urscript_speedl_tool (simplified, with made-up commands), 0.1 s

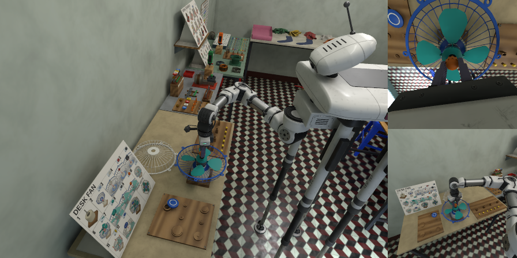R 90 865 938, 0 100 0, -3 0 100, 28. Base. Camera 1044, 3 61 79, 100 -5 0

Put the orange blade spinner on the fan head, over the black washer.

speedl(in_tool([0.000, -0.001, 0.022, 0.00, 0.00, 0.00]), a=5)
rq_move(253)
set_base([0.000, 0.000, 0.00])
